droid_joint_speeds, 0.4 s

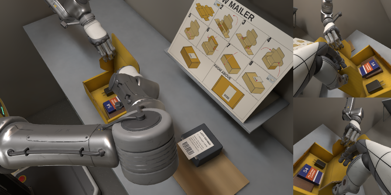R joints 98 68 -112 128 124 -3 -42, 532 -96 996, 13 29 -95, 12 94 31, 61, tips 11 2 133, 25 79 136, 6 79 135, -11 79 131. L joints 92 66 -119 116 15 15 53, 543 86 996, 10 -31 -95, -2 95 -31, 18, tips 16 -35 132, 24 -66 134, 6 -72 134, -11 -71 131. Torso joints 750. Base. Camera 258 -652 1772, 32 49 -81, 82 -57 -2

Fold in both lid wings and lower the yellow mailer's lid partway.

[0.08, -0.06, -0.09, 0.00, -0.01, 0.03, 0.00, 0.51, 0.000, 0.000, 0.000, 0.000, -0.020, 0.000, 0.000, -0.016, 0.000, 0.000, -0.016, 0.000, 0.07, -0.05, -0.06, 0.00, -0.02, 0.00, 0.03, 1.00, 0.003, -0.012, -0.002, -0.002, 0.009, -0.003, 0.000, 0.010, 0.000, 0.000, 0.010, 0.000, 0.000, 0.000, 0.000, 0.000]
